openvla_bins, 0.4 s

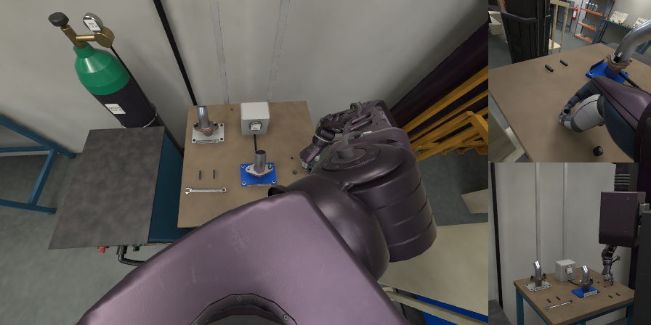R 279 30 765, 20 73 66, -90 40 -17, 3, tips 12 28 104, 13 50 105, 6 37 57, -9 34 51, -17 33 46. Base. Head -32 66. Camera 735, 0 -41 -91

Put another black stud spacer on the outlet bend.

128 122 113 128 128 128 0 128 128 128 128 128 128 128 128 126 128 129 126 127 129 126 128 128 128 128 128
